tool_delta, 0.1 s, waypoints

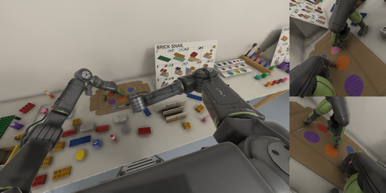R -83 521 343, -3 100 8, -32 -8 95, 28, tips 16 17 107, 16 77 108, 6 44 74, -10 40 66, -22 39 60. L -205 509 404, 0 100 1, -96 0 -29, 74, tips 15 14 122, 15 -106 124, 6 -43 75, -10 -40 67, -21 -39 60. Base. Head -15 51. Camera 520, 0 78 63, 100 0 0

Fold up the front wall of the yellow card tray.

R499511503500500500502t501498500i500500500m500500500r500500499l500500499 L506501514498501500485t499494502i501501501m500500501r500501500l500500500 B499500500 E503499
